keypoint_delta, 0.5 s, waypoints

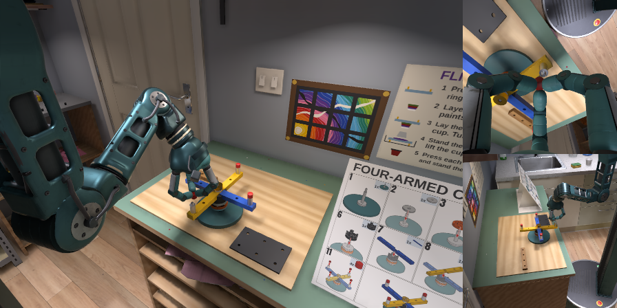R -101 402 488, 0 100 0, -98 0 22, 9, tips 0 -13 137, 11 6 137, -11 6 137. Base. Camera 547, -1 50 87, 100 1 0

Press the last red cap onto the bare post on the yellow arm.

R501502494489501500507500496t500510492i488491489m512491490 B500500500
